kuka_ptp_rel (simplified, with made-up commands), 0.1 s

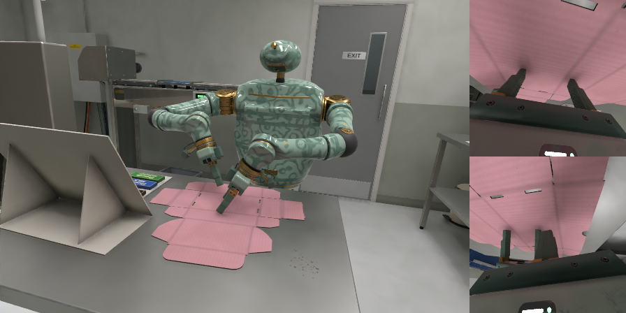R joints 80 51 -76 115 104 -77 -15, 481 -131 50, 18 45 -87, -97 -9 -24, 0. L joints 84 7 -81 67 109 -74 -9, 561 -87 18, 5 -51 -86, 100 10 0, 84. Torso joints 300. Base. Camera 1331 143 400, -93 -24 -28, -27 96 4

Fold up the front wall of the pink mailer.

R: PTP_REL {A1 0.92, A2 1.54, A3 -0.52, A4 3.96, A5 0.43, A6 -1.37, A7 3.67}
L: PTP_REL {A1 0.01, A2 0.01, A3 -0.02, A4 0.08, A5 -0.03, A6 0.01, A7 0.08}
L: GRIP(84.0)
